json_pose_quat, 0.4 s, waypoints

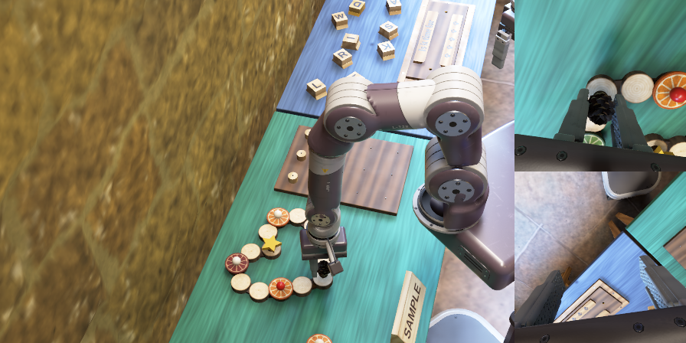R 312 -271 278, 0 0 -100, 0 100 0, 94. L 221 359 51, -1 0 -100, 53 85 -1, 30. Base. Camera -465 890 1376, 57 -33 -75, -56 -83 -7
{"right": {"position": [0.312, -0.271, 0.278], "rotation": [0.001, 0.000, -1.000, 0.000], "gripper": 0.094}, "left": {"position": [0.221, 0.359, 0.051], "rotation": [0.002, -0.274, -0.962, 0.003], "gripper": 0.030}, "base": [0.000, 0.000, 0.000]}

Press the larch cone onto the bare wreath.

{"left": {"position": [0.221, 0.360, 0.039], "gripper": 0.000}}
